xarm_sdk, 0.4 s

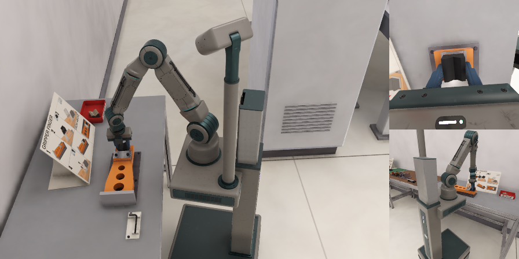R 462 -3 90, 3 -16 -99, -97 -25 1, 43. Base. Camera -202 1219 1356, 18 -73 -66, -98 -21 -4
arm.set_servo_cartesian([461.5, -3.3, 90.2, 179.7, -9.3, -75.5])
arm.set_gripper_position(335)
base.move(0.0, 0.0, 0.0)

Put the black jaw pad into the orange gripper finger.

arm.set_servo_cartesian([461.4, -1.0, 88.5, 179.8, -6.2, -75.7])
arm.set_gripper_position(257)
